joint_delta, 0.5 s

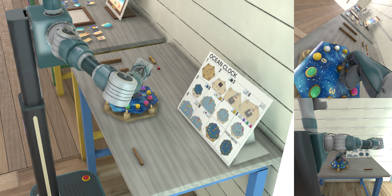R joints 72 73 -97 129 93 -44 -41, 344 -129 48, 2 0 -100, 5 100 0, 0, tips 17 35 106, 20 55 108, 7 45 63, -10 43 57, -22 41 51. Torso joints 732. Base. Camera -153 -1587 1049, 30 78 -55, 93 -36 0

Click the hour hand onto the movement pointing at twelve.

R490498496495494508496500t502507497i500492496m500500500r500500501l501500501 B500500500
